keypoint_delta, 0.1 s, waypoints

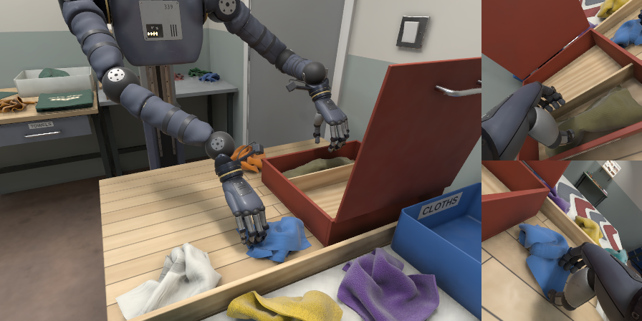R 31 487 562, 5 100 -7, 54 -8 -84, 47, tips 17 14 123, 21 77 125, 4 76 125, -12 77 122, -28 79 109. L 267 377 844, 0 100 0, -48 0 88, 50, tips 15 -14 124, 21 -79 125, 4 -79 125, -13 -79 122, -27 -82 110. Base. Camera 1304, 0 46 89, 100 -1 0

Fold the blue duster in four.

R499504501495502505503500493t498495500i500501500m500501500r500498500l500498500 L500501499498499505503499497t500500500i500500500m500500500r500500500l500500500 B500500500
